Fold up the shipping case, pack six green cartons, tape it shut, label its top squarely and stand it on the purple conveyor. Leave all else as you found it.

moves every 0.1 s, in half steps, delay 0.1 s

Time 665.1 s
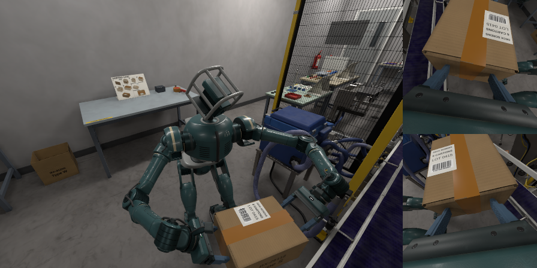C531 R519654325572566523530501405090e433649362 L584654347428566477469499595090e638625433

B507501517
B507501517
B507502516
B506502515
B505501514
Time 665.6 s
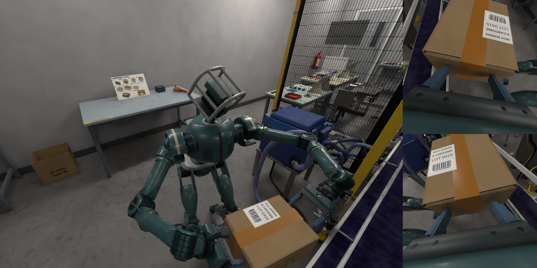C531 R529654322570566528536500407090e442649355 L593654348430566473463499593090e641625438

B504501512
B504501509
B503501507
B502500505
hold
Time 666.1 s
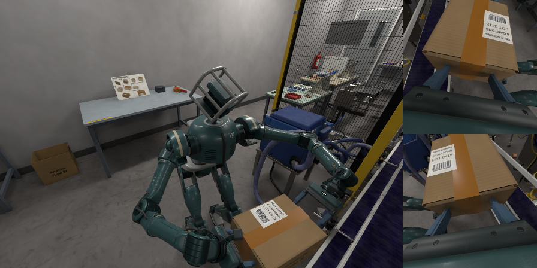C531 R536654321569566530540501408090e448649350 L599654350431566470459499591090e643625441

B501500501
B501501503
B502501507
B504501509
B505501511
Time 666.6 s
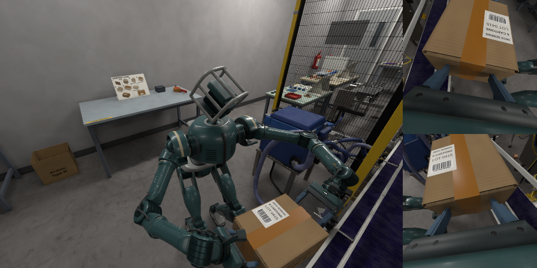C531 R539654321568566532542500409090e451649347 L602654351432566469458499591090e645625443

B505501513
B506502515
B507502516
B507502516
B506501516
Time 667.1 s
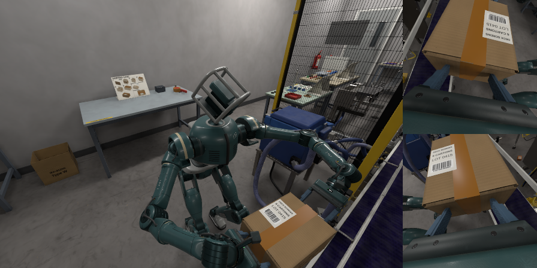C531 R549654320566566535547501412090e459649341 L610654353433566465453499588090e647625448

B506501516
B506502516
B506502515
B505501513
B505501511
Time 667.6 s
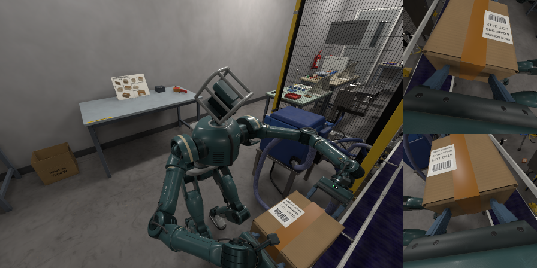C531 R558654320564566539551500414090e466649337 L617654356435566461448499586090e649625452

B504501509
B502501506
B501500503
B501500502
B502500503
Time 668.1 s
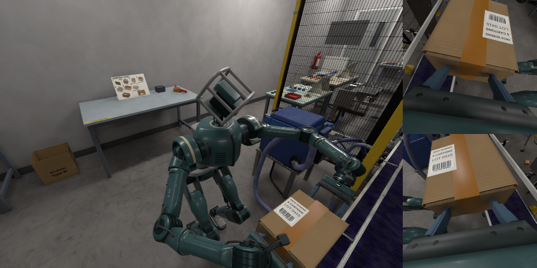C531 R563654320563566541554500416090e471649334 L621654358436566460446499584090e650625455

B503501507
B504501511
B505501514
B506502515
B506502515
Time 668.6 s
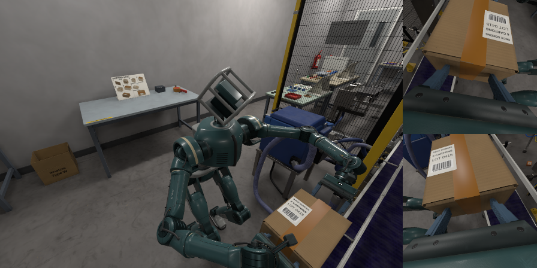C531 R568654320562566543556500417090e476649331 L625654360438566458443499582090e651625457

B506501513
B505501511
B503501508
hold
hold
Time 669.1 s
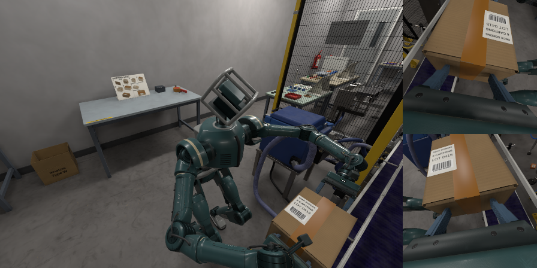C531 R576654320560566545560501420090e483649328 L631654363440566455440499580090e653625462

hold
hold
hold
B505500500
B515500500
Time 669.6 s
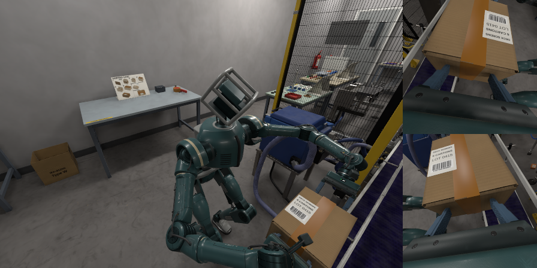C531 R577654320560566545560500420090e484649327 L631654363440566455440500580090e653625461

B529500500
B541500500
B551500500
B558500500
B561500500
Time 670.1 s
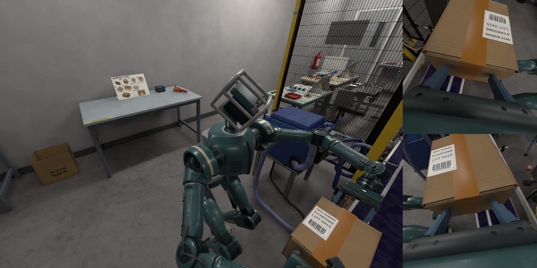C531 R589654305560566545560500420090e494649314 L643654347440566455440499580090e663625448

B561500500
B558500500
B552500500
B543500500
B530500500
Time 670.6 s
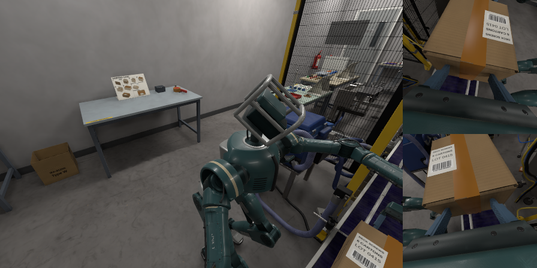C531 R609654278560566546560501420090e516649285 L664654320440566455440499580090e686625419

B517500500
hold
hold
hold
hold
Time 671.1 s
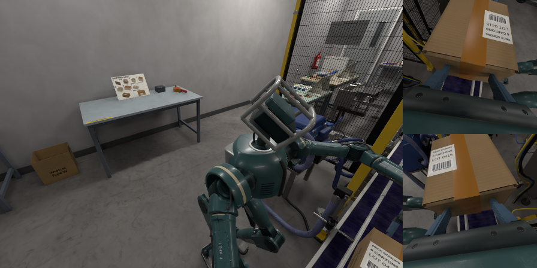C531 R611654275560566545560500420090e518649282 L666654317440566455440499580090e688625416

hold
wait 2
R514500516e508512501 L483498490e501508496
R514512516e508526501 L483512490e501522496
R514528516e508540501 L483528490e501538496
R512540514e506548503 L483538490e501548496
